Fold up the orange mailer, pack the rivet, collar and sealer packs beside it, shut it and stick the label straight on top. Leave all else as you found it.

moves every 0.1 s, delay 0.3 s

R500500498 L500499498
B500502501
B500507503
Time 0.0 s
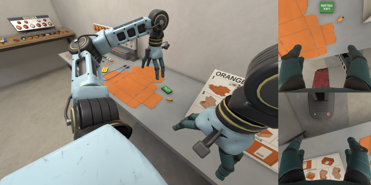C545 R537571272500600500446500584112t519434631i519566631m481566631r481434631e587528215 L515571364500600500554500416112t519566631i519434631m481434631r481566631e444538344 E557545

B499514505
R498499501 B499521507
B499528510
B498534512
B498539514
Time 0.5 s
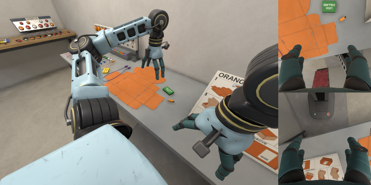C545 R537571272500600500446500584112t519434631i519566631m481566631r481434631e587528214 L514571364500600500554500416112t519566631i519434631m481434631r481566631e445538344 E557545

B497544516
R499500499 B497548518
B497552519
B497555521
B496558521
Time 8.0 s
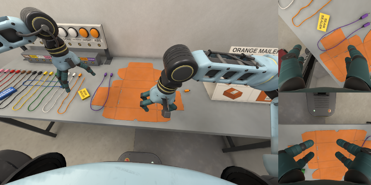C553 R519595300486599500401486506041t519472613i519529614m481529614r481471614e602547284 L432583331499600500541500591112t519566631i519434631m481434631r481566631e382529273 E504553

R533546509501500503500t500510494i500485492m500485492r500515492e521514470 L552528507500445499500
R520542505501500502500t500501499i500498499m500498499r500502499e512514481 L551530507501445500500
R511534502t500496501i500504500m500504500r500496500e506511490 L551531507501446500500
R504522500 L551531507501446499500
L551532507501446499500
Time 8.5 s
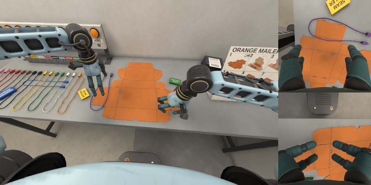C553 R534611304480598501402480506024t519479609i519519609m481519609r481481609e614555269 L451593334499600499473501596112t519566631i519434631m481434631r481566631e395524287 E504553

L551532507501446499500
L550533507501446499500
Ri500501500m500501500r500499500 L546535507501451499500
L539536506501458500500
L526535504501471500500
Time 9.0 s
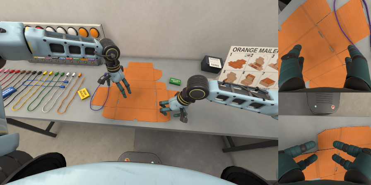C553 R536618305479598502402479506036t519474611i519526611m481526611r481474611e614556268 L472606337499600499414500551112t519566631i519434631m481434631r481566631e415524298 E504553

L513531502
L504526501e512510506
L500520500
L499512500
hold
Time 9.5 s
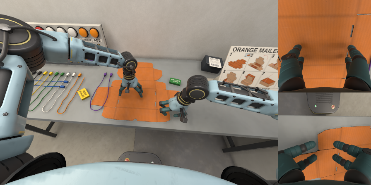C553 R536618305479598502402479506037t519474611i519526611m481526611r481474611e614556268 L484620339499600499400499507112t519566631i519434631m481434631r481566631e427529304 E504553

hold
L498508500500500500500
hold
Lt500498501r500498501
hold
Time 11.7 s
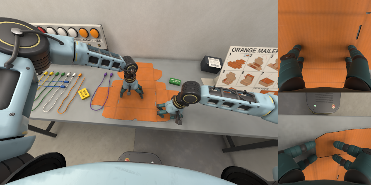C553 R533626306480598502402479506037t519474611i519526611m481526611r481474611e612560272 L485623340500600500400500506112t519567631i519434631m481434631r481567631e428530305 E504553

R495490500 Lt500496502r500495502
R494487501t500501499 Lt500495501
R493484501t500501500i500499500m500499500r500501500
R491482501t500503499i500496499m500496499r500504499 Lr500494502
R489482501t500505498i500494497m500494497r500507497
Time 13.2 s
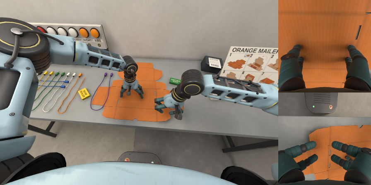C553 R531614306479598502402479506031t519475610i519522609m481522609r481476610e612557272 L485623340500600500400500506112t518566631i519433631m481433631r481566631e428530305 E504553

R491521501e493506509 Li500503502
R486508501 Lm500503502
R484499501 Lt500496502
R482491501
R480483501 Lm500503501
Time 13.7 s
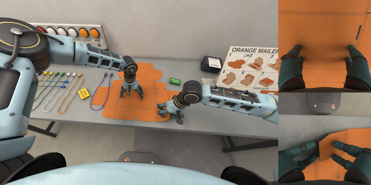C553 R533626306479598502402479506036t519474610i519526611m481526611r481474610e612560272 L485623340500600500400500506112t519566631i519433631m481433631r481566631e428530305 E504553

R476477501t500499501 Li500503501
R471474502
R464477503 Li500503501r500494502
R458483503
R456494503
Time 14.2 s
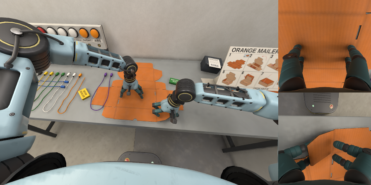C553 R526621306479598502402479506036t519474611i519526611m481526611r481474611e607559279 L485623340500600500400500506112t519566631i519434632m481434631r481566631e428530305 E504553

R457505503e466503527 Li500503500m500503500
R464515502
R472519501t500501499r500501499 Lt500495501
R482518501 Li500504501
R489514500
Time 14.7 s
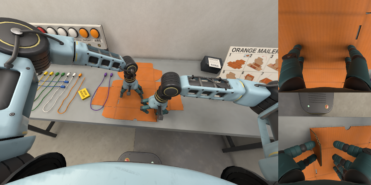C553 R508618307480598502402480506037t519473611i519526611m481526611r481473611e594560290 L485622340500600500400500506112t519566631i519434631m481434631r481566631e428530305 E504553

Li500504502m500504502r500494502
R499502500
R508488500
R518474499t500499501 Lm500504502
R531463499
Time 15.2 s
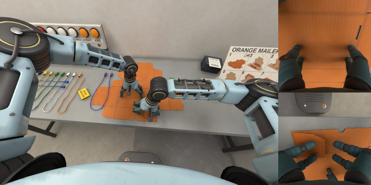C553 R503623307480598502402479506036t519474610i519526611m481526611r481474610e589562292 L485623340500600500400499506112t519566631i519433630m481433630r481566631e428530305 E504553

R541460501 Li500505503
R544467514 Lt501496502
R544477529 Lm500505502r500494501
R540487544e516492486
R537494552e508493493 Lt500496502
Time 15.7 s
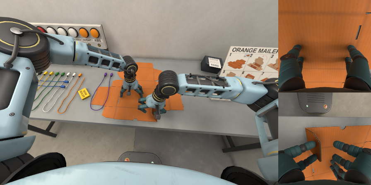C553 R513611307479598502402479506037t519473611i519526611m481526611r481474610e600556286 L485622340500600500400500506112t519566631i519433631m481433631r481566631e428530305 E504553

R534498557 Lm500504502r500494502
R533501558
R530505560 Li500505501
R526510560 Lr500494503
R520518560
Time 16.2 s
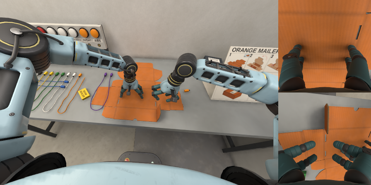C553 R530607328479598501402479506037t519473611i519526611m481526611r481474610e603554283 L485622340500600500400500506112t519566631i519434632m481434631r481566630e428530305 E504553

R513524558 Lr500494503
R508526551
R504525541
R502517527
hold
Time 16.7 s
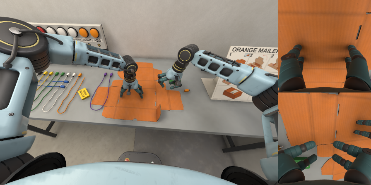C553 R538612350479598501403479506037t519473611i519526611m481526611r481474610e595557290 L485622340500600500400500506112t519567631i519434631m481434631r481566631e428530305 E504553

hold
Lt500495502
hold
R499501500 Lt500495502
Lt500495501
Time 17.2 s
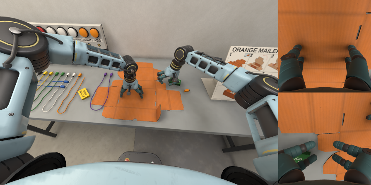C553 R539617359479598502402479506037t519473611i519526611m481526611r481474610e590559292 L485622339500600500400500506112t519566631i519434631m481434631r481566631e428529305 E504553

hold
R499501500e499497501 Lt500495501
hold
hold
R500501500
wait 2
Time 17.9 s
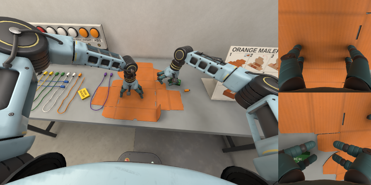C553 R539618359479598502402479506037t519473611i519526611m481526611r481474610e590559292 L485622339500600501400500506112t519566631i519434631m481434631r481566631e428530305 E504553

R500512500 Lt500495502i500504502r500493502
R499523499 Lm500505501
R497525499
R494519500 Li500505502
R491512500
R489506501500501500500 Lt500495503r500494503
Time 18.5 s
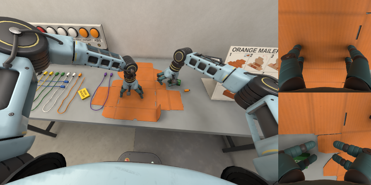C553 R539623358479598502402479506037t519473611i519526611m481526611r481474610e589561292 L485622339500600500400500506112t519566631i519433631m481434631r481566631e428530305 E504553

R491502501
R494500501
R495497500 Lm500504502r500493503
R495494500t500501499
R494490500r500500501
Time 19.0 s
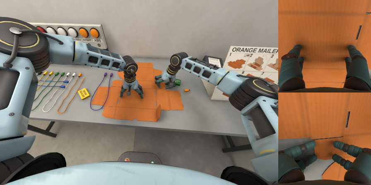C553 R536626359480598502402479507037t519473611i519526611m481526611r481474610e587562293 L485622340500600500400500506112t518567631i519434631m481434631r481567631e427530305 E504553

R494487500r500501500 Lt501494502
R492484500r500501499
R490483501 Lr500492502
R487482501t500502498 Lt500494501m500503502
R485482501
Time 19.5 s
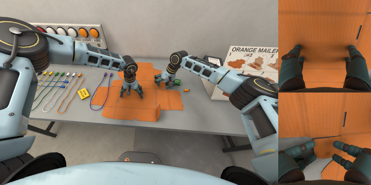C553 R535622359479598502402479507037t519473612i519526611m481526611r481473612e587561293 L484622340500600500400500506112t519566631i519434631m481435631r481567631e427530305 E504553

R483483501
R483485501t500502498r500502498 Lt500494502i500503502
R493487500t500502498e499491501 Lm500503501
R505490499r500501499
R518506498
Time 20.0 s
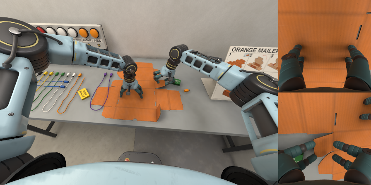C553 R532615359480598502402480507037t519473611i519526611m481526611r481473611e585558295 L484622340500600501400500506112t519566630i519434631m481434632r481566631e427530305 E504553

R525522498t500499501r500499501 Li500505501m500504501
R521536499 Lt500495502
R512540500
R501533500
R491521500 Lr500493503
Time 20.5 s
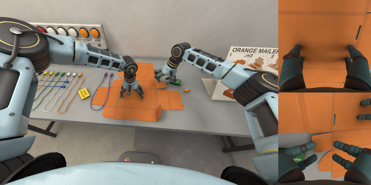C553 R537618358479598502402479507036t519474610i519526611m481526611r481474610e589559293 L485623340500600500400500506112t519565631i519433631m481433631r481566631e428530305 E504553

R486509501
R484499501 Li500505502r500493503
R482491501t500499501 Lt500495503m500504502
R480483501
R476477502
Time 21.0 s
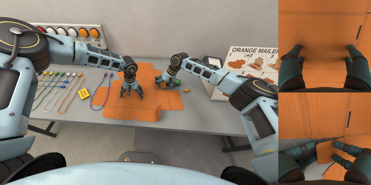C553 R536626359479598502402479507036t519474610i519526611m481526611r481474610e587563294 L485623340500600500400500506112t519566631i519434631m481434631r481566631e428530305 E504553

R471474502e483488509 Lt500495502
R464477503e476487512
R458483503 Lm500504501
R456495503 Lt500495501
R458506503t500501499
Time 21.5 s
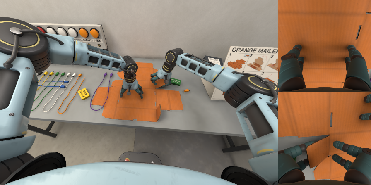C553 R526619359479598502402479507037t519473611i519526611m481526611r481473611e581559297 L485623339500600500400500506112t519566632i519434631m481434631r481566631e428530305 E504553

R464515502
R472519501
R482518501 Lr500493502
R490514501
R495509500
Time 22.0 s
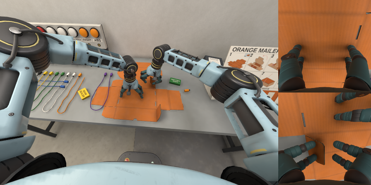C553 R509619360479598501402479507036t519474610i519526611m481526611r481473611e569560300 L485622339500600500400500506112t519566631i519434631m481434631r481566631e428529305 E504553

R499502500
R508488501 Lm500505502r500494502
R519473502
R532463501
R543461497e536482492
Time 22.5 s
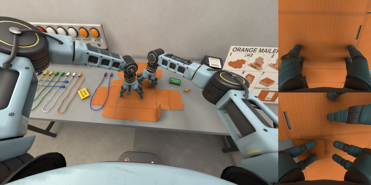C553 R507622360479598502402479507036t519474610i519526611m481526611r481474611e567561300 L485622339500600500400500506112t519566631i519434631m481434631r481566631e428529305 E504553

R550471487e546486487
R554485477e554490480
R554500467
R554509462
R553514459 Lr500494503
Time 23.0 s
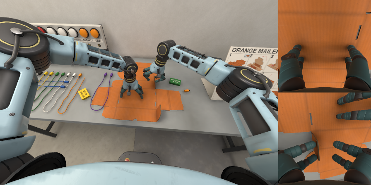C553 R522610359479598502402479507036t519474610i519526611m481526611r481474611e583556296 L485623339500600500400500506112t519566631i519434631m481434631r481566631e428530305 E504553

R552516458 Li500506502
R552516458
R550516459 Lm500505502
R545514463
R537512470 Li500505502
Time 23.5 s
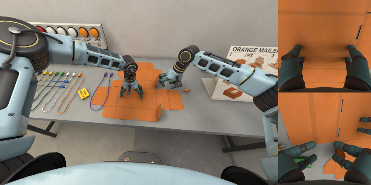C553 R545613342479598503403479507036t519474610i519526611m481526611r481474611e605557281 L485622340500600500400500506112t519566631i519434631m481434631r481566631e428529305 E504553

R524508480 Lr500493502
Lm500504502
hold
hold
Li500505502
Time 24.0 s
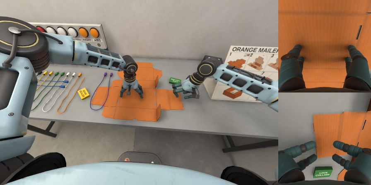C553 R559617331479598502403479507036t519474610i519526611m481526611r481474611e615558268 L485622340500600500400500506112t519566631i519434631m481434631r481566631e427529305 E504553

hold
R500507501e498498503
R500518501
R498524501
R496522501 Li500504502
R491515501 Lt500495502m500504501
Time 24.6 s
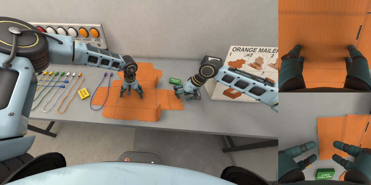C553 R559620331479598502402479507036t519474610i519526611m481526611r481474611e615558268 L485622340500600500400500506112t519566631i519434631m481434631r481566631e428530305 E504553

R487508501
R487504501
R490501501
R494498500
R495495500t500499501
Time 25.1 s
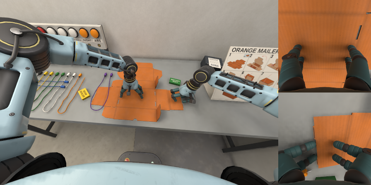C553 R556626331479598502402479507036t519474610i519526611m481526611r481474610e613560270 L485623340500600500400500506112t519566631i519434631m481434631r481566631e428530305 E504553

R495491500
R495487500
R494484500t500501499 Lt500495503
R493482500 Lr500492503
R490481501
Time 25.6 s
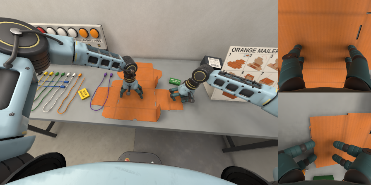C553 R555623331479598502402479507038t519472612i519526611m481526611r481472612e612560271 L484623340500600500400500506112t519566631i519434632m481435631r481566631e427530305 E504553

R488481501t500502498r500502498 Lt500494502m500503501
R485480501
R482481501 Li500503501
R493490500t500502498 Lm500502502
R515506499
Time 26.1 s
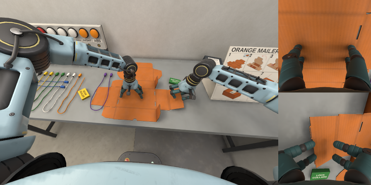C553 R552615331480598502402480507037t519473611i519526611m481526611r481473611e612558272 L484623340500600500400500506112t519566632i519434632m481435631r481566631e427530305 E504553

R527523498
R525537499t500500501 Lt500495501m500503501
R512538499t500499501r500499501e501508497 Lt500495501i500504501
R499528500 Lm500504501
R492514501 Lt500495501
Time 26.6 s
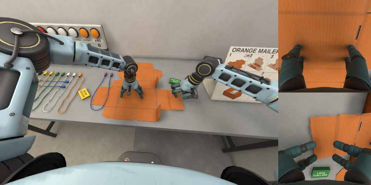C553 R557619331479598502402479507035t519475610i519526611m481526611r481474610e614559269 L485623340500600500400500506112t519566632i519434631m481433632r481565631e428530305 E504553

R491505501 Lm500504501
R492496500 Lr500494502
R492488500
R487480501
R480474501500499500500 Lt500495502
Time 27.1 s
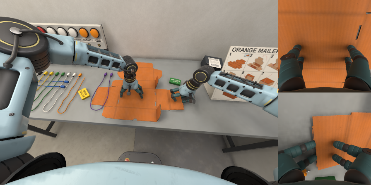C553 R556625331479598502402479507037t519473611i519526611m481526611r481473611e613560270 L484622340500600501400500506112t519566630i519434631m481434631r481566631e427530305 E504553

R471472502r500501499
R463471502
R456472502 Lt500496502i500501501
R453474503r500502498 Lm500498499r500492502
R452477503r500501499 Li500497500m500497500r500492503
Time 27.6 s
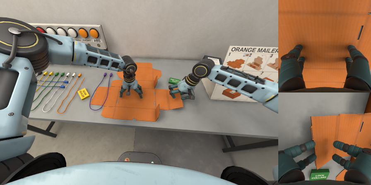C553 R549614332480598502402480507037t519473611i519526611m481526611r481473611e611557274 L484622340501600501400501506111t519566631i519439632m481439632r481567631e426530305 E504553

R455474504e477490525 Lt500496502m500496499
R455473503e475487525 Li500497499
R453476503 Li500496499m500496499
R452483503 Lt500498501m500496498
R454489503r500500501 Li500495498m500495498
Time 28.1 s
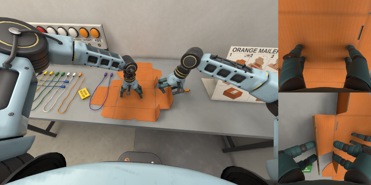C553 R531604333480598502402480506036t519474610i519526611m481526611r481474610e603554284 L484622340500600500400500506111t518565632i519437632m481437632r481565631e427530305 E504553

R462495502 Lm500495498r500494502
R475498501 Lt500499501i500495498m500494498
R490495500 Li500494498
R506486500 Lt500499500i500494497r500495502
R517476499 Li500493497m500496498
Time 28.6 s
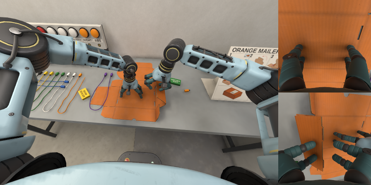C553 R515600334480598502402480506036t519474610i519526611m481526611r481474611e591552292 L485622340500600500400500506112t518565632i519436632m481435631r481565631e428530305 E504553

R524468499 Lt500500499
R521466499 Li500492497
R514467499e506485495 Lm500499500
R507474499e501486498 Lm500501500
Li500491496m500503501
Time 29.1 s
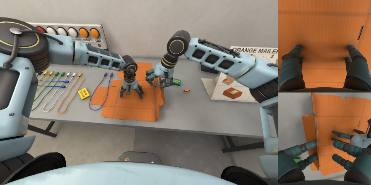C553 R521590333479598502402479506036t519474610i519526611m481526611r481474611e595549290 L484622340500600500400500506112t518565631i519436632m481431630r481566631e428530305 E504553

R501493500 Lt500500501
Lm500503502r500495502
Lt500500501m500503502r500494502
Lm500504502
R502501500500500501500 Li500499500r500493502
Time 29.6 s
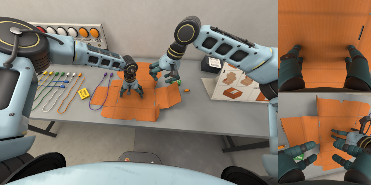C553 R522583333479598502402479506036t519474610i519526611m481526611r481474611e595545289 L485622340499600500400499506112t518567631i519431629m481432630r481567631e428530305 E504553

R512504500500500504500 L499509500t500498500i500502501
R526507499500500508500 L499510500i500505502m500504501
R541511497501500513500 Li500506503m500505502
R553514496501501517500 Lt500497501i500507503r500492503
R558519496501501519500 Li500507503
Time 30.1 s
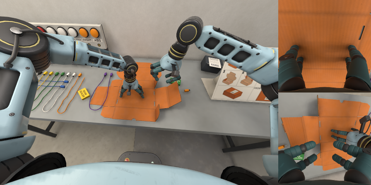C553 R527585333474597502404474506036t519474610i519526611m481526611r481474611e599546287 L485622340500600501400500506112t518567630i519429629m481432630r481567630e428530305 E504553

R556525496501500518500 Li500508503m500506502r500491503
R547534497501500515500
R534540498501500512500e518511467 Lt500496502i500509504
R514542500 Lt500495502i500509504r500490504
R496540501500500504500 Li500510504r500489504
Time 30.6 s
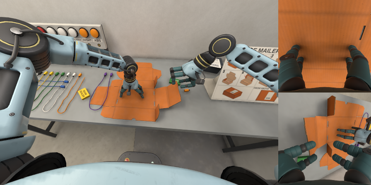C553 R548594331451587504413451506036t519474610i519526611m481526611r481474611e615555268 L485622340500600501400500506112t518568630i519431629m481433630r481568630e428530305 E504553

R482536502 Li500510504
R475532502 Lt500494503i500511504m500506503
R474527502 Lr500488505
R476522502 Lt500493503i500512504r500487505
R480513501 Li500512504
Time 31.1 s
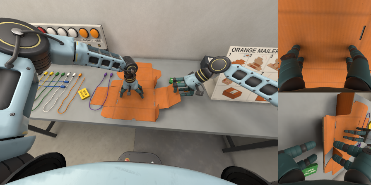C553 R546609332446584503416446506036t519474610i519526611m481526611r481474611e616560266 L485623340500600501400500506112t519568630i519431630m481433631r481568630e428530305 E504553

R484503501 Li500512504
R485492501500500495500 Lt500493502i500512504r500487504
R483484502499500489500 Li500513504
R479481502499500484500 Lt500492502r500486504
R476481503499501482500 Lm500507502
